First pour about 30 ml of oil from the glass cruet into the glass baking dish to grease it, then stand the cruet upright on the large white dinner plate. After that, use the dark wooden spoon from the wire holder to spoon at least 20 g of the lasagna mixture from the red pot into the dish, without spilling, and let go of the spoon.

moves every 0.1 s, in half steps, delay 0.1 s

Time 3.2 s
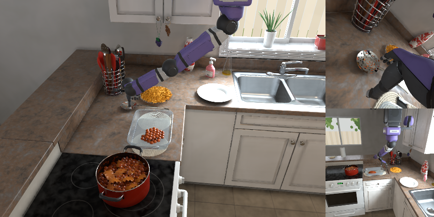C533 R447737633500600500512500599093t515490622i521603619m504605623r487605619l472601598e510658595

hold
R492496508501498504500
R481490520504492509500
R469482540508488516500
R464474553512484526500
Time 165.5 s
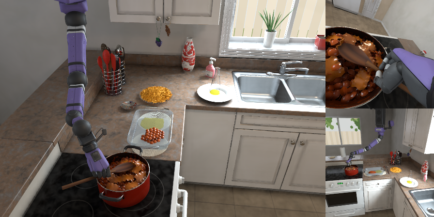C533 R434724463504600507557503418000t518537605i519555603m506531594r491529597l483531586e392657558

R500512500r500502498l500502504
R500512500
R502512500r500500497
R501512502
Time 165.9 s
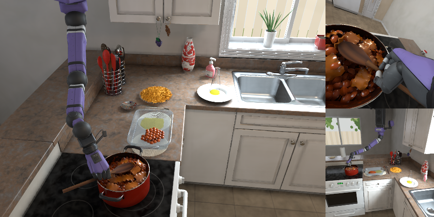C533 R433726463504600507557503418000t519537605i519555603m506531594r491532598l483532588e392656557

R500500502
R500498502
hold
hold
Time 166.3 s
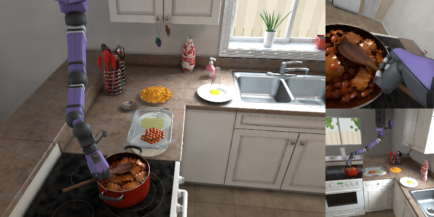C533 R433726463504600507557503418000t519537605i519555603m506531594r491532597l481532589e392656557

hold
hold
hold
hold
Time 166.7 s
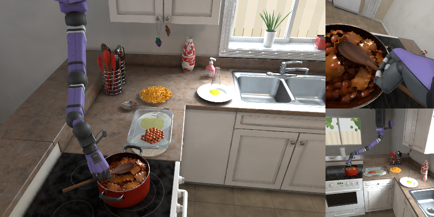C533 R433726463504600507557503418000t519537605i519555603m506531594r491532597l481532589e392655557

hold
hold
hold
hold
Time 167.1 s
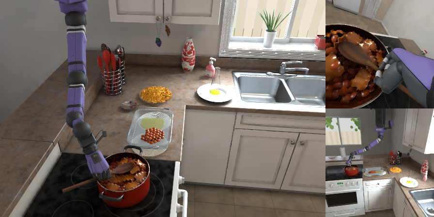C533 R433726463504600507557503418000t519537605i519555603m506531594r491532597l481532589e392655557

hold
hold
hold
hold
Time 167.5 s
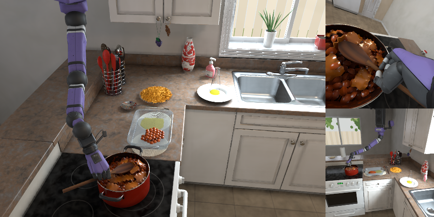C533 R433726463504600507557503418000t519537605i519555603m506531594r491532597l481532589e392655557

hold
hold
hold
hold
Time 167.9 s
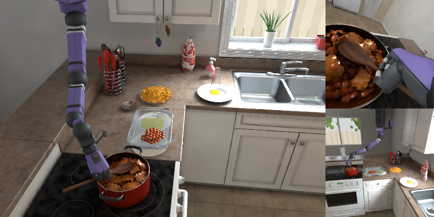C533 R433726463504600507557503418000t519537605i519555603m506531594r491532597l481532589e392655557

hold
hold
hold
hold
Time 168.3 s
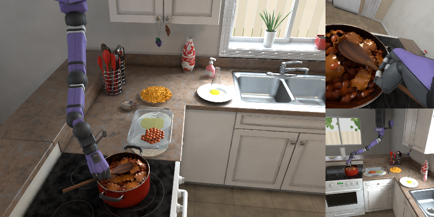C533 R433726463504600507557503418000t519537605i519555603m506531594r491532597l481532589e392655557

hold
hold
hold
hold
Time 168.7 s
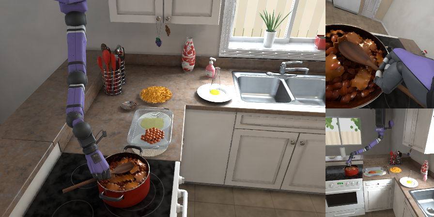C533 R434726463504600507557503418000t519537605i519555603m506531594r491532597l481532589e392655557

hold
R502500500t501513492i502490493r500499499l501501501
Rt500502499i500498499m500500501r500499500l500501500
Rt500499500i500501500m500500499r500500499l501500500
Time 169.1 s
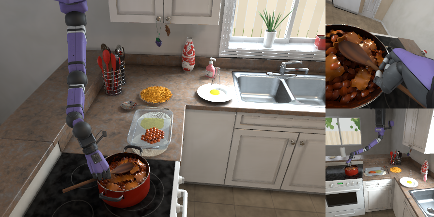C533 R434726463504600507557503418000t519537605i520555603m506531595r491532597l481532589e392655557

R500502502t500497500i499503501m500500499r500500499l501500500
Rt500496500i500504501l501500500
Rt500494500i499507502m500501499r500499497l500500498
Rt499492500i498511502m500501498r500499493l502498490
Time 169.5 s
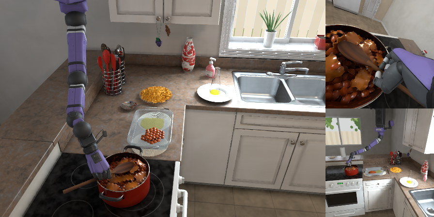C533 R434726463504600507557503418000t519534605i519558604m506531594r491532596l480532589e392656557

Rt499496499i499507501m500502495r501499487l502499487
Rt499499499m500504495r501499491l502500488
Rm500502495r500500491l500501492
Rm500502498r500500494l500502498
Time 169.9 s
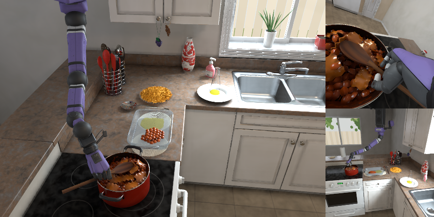C533 R434726463504600507557503418007t518528604i518567605m506534589r491531585l482530576e392656557

Rm500502500r500501495l500502498
Rm500502500
Rm500501500
Rl501500499
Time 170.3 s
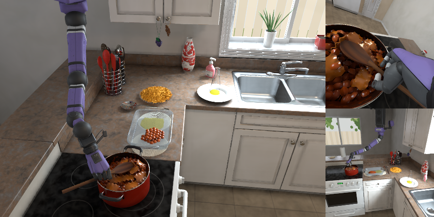C533 R434726463504600507557503418008t518529604i518567605m506536587r491532579l482532571e392656557

hold
hold
hold
hold
